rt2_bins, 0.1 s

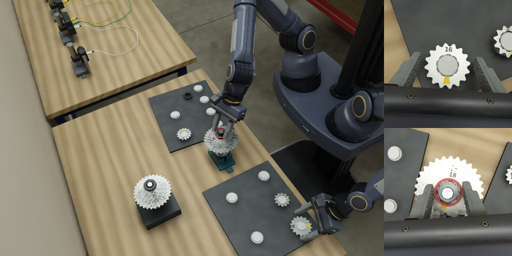R 507 -13 173, 42 15 -90, 34 -94 0, 41. L 414 354 37, 55 -26 -79, -43 -90 0, 77. Base. Camera 844 631 1123, -21 -58 -78, -90 44 -8

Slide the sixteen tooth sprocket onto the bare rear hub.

0 128 128 127 128 126 128 182 128 128 127 128 128 128 77 128 128 128
